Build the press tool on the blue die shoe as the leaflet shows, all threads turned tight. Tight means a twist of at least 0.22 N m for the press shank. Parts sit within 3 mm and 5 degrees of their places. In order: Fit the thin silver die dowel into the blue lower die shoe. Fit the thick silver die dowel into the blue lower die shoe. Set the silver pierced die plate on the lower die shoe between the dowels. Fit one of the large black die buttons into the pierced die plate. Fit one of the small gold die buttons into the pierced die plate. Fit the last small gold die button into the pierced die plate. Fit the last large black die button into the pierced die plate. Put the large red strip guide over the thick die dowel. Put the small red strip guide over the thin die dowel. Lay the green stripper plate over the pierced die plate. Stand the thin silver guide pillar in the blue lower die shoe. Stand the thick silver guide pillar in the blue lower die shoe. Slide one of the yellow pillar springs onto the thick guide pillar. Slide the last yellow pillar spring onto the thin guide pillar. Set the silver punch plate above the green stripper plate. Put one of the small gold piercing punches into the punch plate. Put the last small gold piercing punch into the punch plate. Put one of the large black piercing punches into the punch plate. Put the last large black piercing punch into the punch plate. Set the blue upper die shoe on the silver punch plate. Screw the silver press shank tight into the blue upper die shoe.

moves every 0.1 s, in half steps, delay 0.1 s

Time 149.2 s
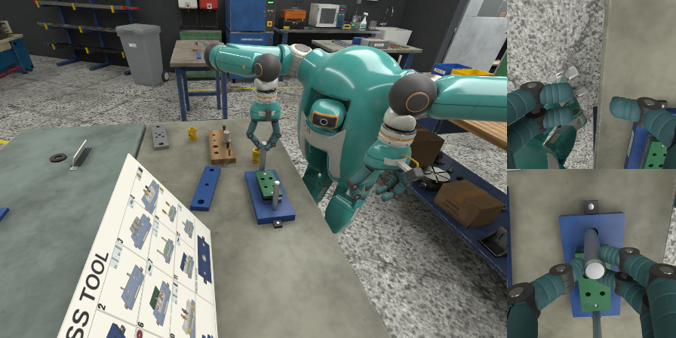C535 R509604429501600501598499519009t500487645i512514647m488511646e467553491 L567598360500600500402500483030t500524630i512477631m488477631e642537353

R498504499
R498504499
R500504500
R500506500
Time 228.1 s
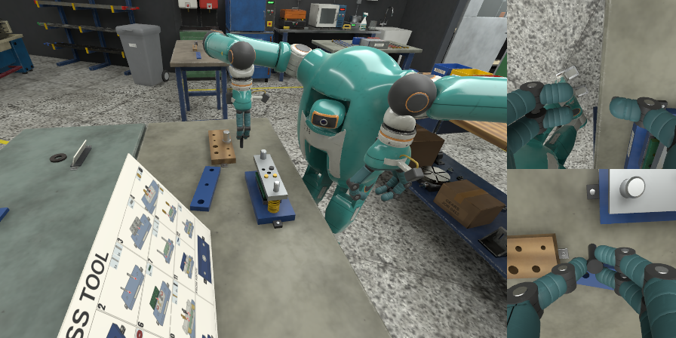C535 R494598433500600501519500402006t500488646i512511647m488511647e466546499 L567598360500600500402500483030t500524630i512477631m488477631e642538353

R560500428
R550504441
R535514460e521500456
R521522480
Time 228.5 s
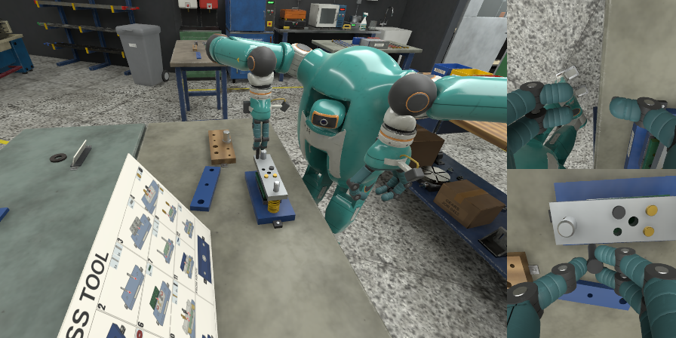C535 R506599419500600501519500402006t500488646i512511647m488511647e472546483 L567598360500600500402500483030t500524630i512477631m488477631e642538353

R508514493
hold
R500500500
R500500500
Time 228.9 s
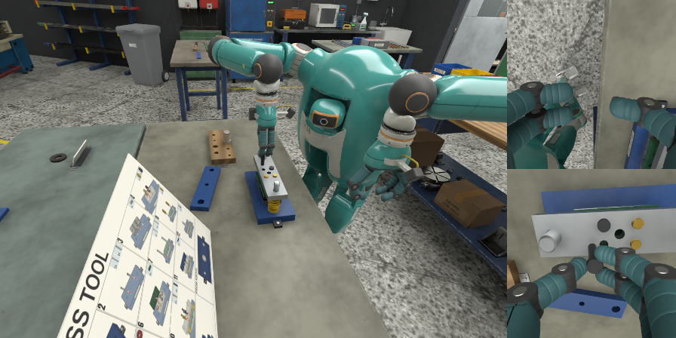C535 R508602417500600500519500402006t500488646i512511647m488511647e472547482 L567598360500600500402500483030t500524630i512477631m488477631e642538353

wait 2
R502504489496500500500
R503508479491500499500
R503506483494500499500
hold
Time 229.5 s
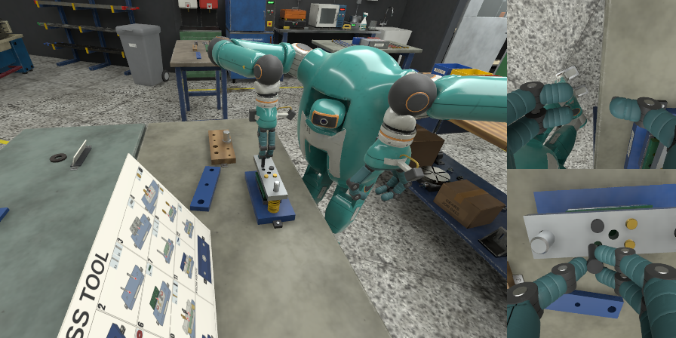C535 R509603414501600496519496402006t500488646i512511647m488511647e472548482 L567598360500600500402500483030t500524630i512477631m488477631e642538353

hold
hold
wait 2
R500500500498500499500
hold
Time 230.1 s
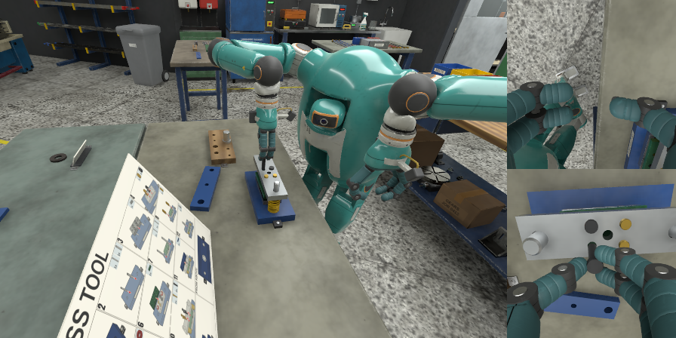C535 R509603414501600496519495402006t500488646i512511647m488511647e472548482 L567598360500600500402500483030t500524630i512477631m488477631e642538353

R500502500
R500504500
R500506500
R500506500
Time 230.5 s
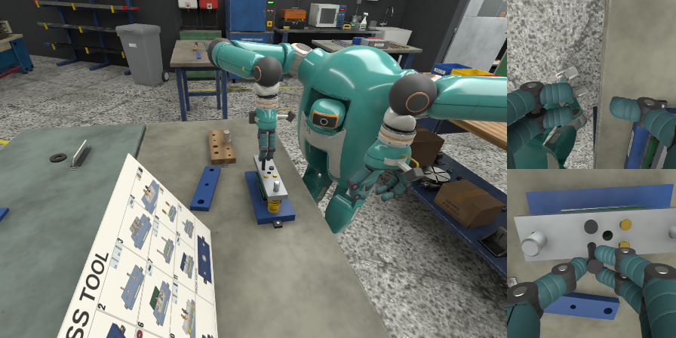C535 R509604414501600495519495402006t500488646i512511647m488511647e472549482 L567598360500600500402500483030t500524630i512477631m488477631e642538353

R500506500
R500506500
R500508500
R500512500
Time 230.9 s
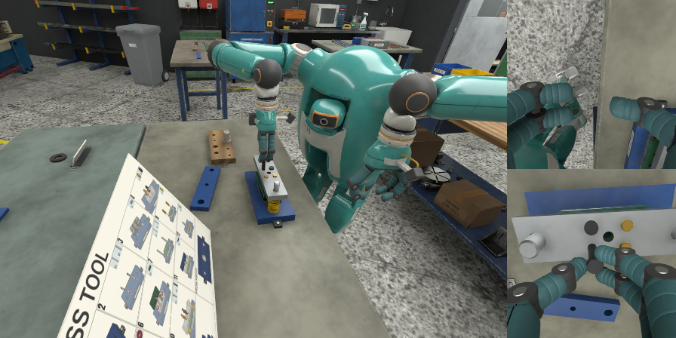C535 R509605414501600495519495402006t500488646i512511647m488511647e472550482 L567598360500600500402500483030t500524630i512477631m488477631e642538353

R500512500
R502512501
R502512501
R500512500
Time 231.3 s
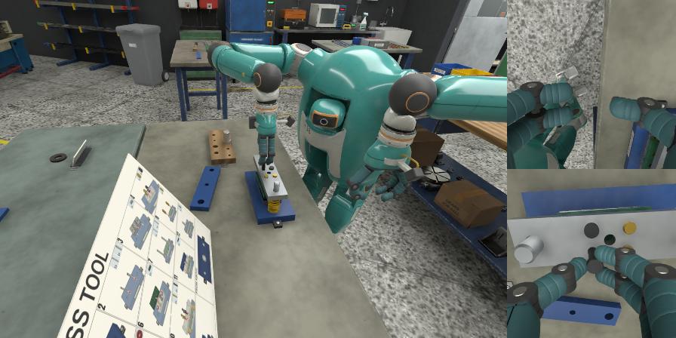C535 R509608414501600495519495402006t500488646i512511647m488511647e472551482 L567598360500600500402500483030t500524630i512477631m488477631e642538353

R500510500
R500510500
R500510500
R500510500
